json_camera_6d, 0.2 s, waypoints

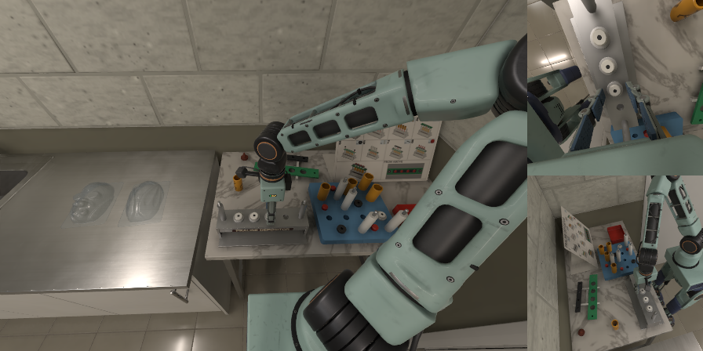R 21 117 619, 0 67 74, -4 -74 67, 48. Base. Camera 647, 0 -68 -74
{"arm": {"position": [0.021, 0.117, 0.619], "rotation": [-0.999, 0.027, -0.023, -0.036, -0.738, 0.674], "gripper": 0.048}, "base": [0.000, 0.000, 0.000]}

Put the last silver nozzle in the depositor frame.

{"arm": {"position": [0.031, 0.091, 0.590], "rotation": [-1.000, 0.015, -0.012, -0.019, -0.738, 0.675], "gripper": 0.048}, "base": [0.000, 0.000, 0.000]}
